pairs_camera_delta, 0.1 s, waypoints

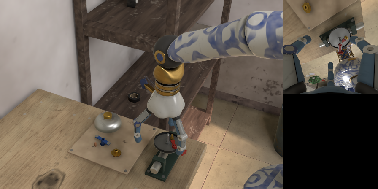R 56 108 986, -3 81 59, 99 -5 11, 110, tips 0 -64 147, 54 32 147, -53 31 147. Camera 784, 3 -81 -59

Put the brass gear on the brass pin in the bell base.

position x=-30 y=+1 z=+13 rotation rx=+0.0 ry=-0.5 rz=-0.1 grip=-24 thumb thumb_x=+0 thumb_y=+8 thumb_z=+0 index index_x=-13 index_y=-8 index_z=+0 middle middle_x=+14 middle_y=-8 middle_z=+0
